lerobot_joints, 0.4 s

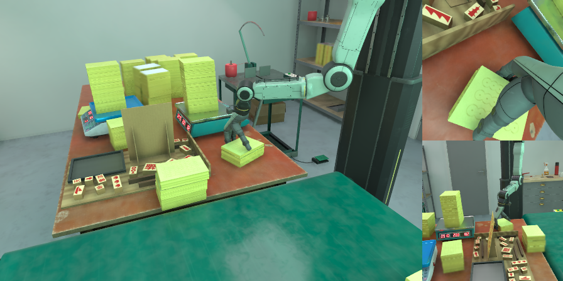R joints 44 4 82 -9 -76 44, 392 -300 829, -2 40 -92, 5 -91 -40, 115, tips 19 -13 148, 27 125 149, 5 127 150, -16 127 145. Torso joints 839. Base. Camera 1106 619 1439, -47 -76 -44, -84 55 -4
{"j1.pos": 43.9, "j2.pos": 4.2, "j3.pos": 81.7, "j4.pos": -9.3, "j5.pos": -76.3, "j6.pos": 44.2, "grip.pos": 100, "thumb_x.pos": 19.4, "thumb_y.pos": -12.9, "thumb_z.pos": 147.5, "index_x.pos": 27.3, "index_y.pos": 125.2, "index_z.pos": 149.1, "middle_x.pos": 5.2, "middle_y.pos": 126.6, "middle_z.pos": 149.7, "ring_x.pos": -16.2, "ring_y.pos": 126.6, "ring_z.pos": 145.3, "t1.pos": 839.2, "forward.pos": 0.0, "left.pos": 0.0, "turn_left.pos": 0.0}

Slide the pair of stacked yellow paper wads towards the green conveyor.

{"j1.pos": 36.0, "j2.pos": -2.9, "j3.pos": 89.7, "j4.pos": -11.0, "j5.pos": -79.9, "j6.pos": 58.4, "grip.pos": 100, "thumb_x.pos": 19.3, "thumb_y.pos": -12.8, "thumb_z.pos": 147.6, "index_x.pos": 27.3, "index_y.pos": 125.1, "index_z.pos": 149.1, "middle_x.pos": 5.1, "middle_y.pos": 125.7, "middle_z.pos": 149.9, "ring_x.pos": -16.3, "ring_y.pos": 126.1, "ring_z.pos": 145.5, "t1.pos": 839.2, "forward.pos": 0.0, "left.pos": 0.0, "turn_left.pos": 0.0}
